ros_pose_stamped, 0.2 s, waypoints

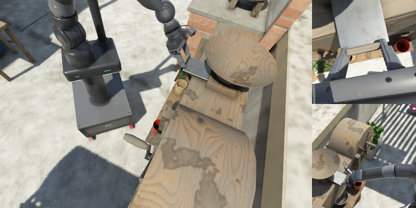R 412 483 1033, 42 41 -81, 70 -71 0, 59. Camera 852 141 1540, -44 23 -87, 33 94 8
pose: {position: {x: 0.4121, y: 0.4826, z: 1.0331}, orientation: {x: -0.880, y: -0.362, z: -0.286, w: 0.117}}
gripper: {position: 0.0594}

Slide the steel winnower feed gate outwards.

pose: {position: {x: 0.4122, y: 0.4827, z: 1.0328}, orientation: {x: -0.880, y: -0.362, z: -0.286, w: 0.116}}
gripper: {position: 0.0704}
